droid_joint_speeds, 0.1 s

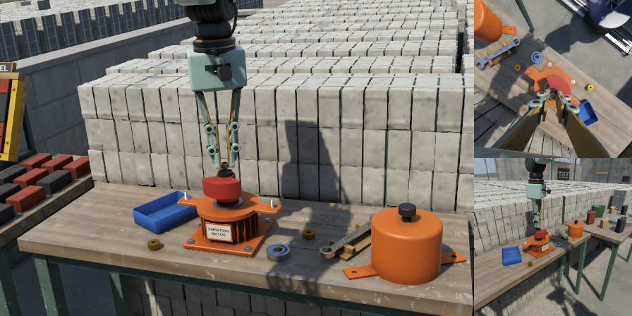R joints 4 54 65 0 61 -31, 1014 -60 1001, 0 0 -100, -47 88 0, 18. Torso joints 149. Camera -12 -505 1402, 87 35 -34, 35 -93 -7

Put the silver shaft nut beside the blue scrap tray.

[0.00, -0.01, 0.01, 0.00, 0.00, 0.00, 1.00, 0.000]
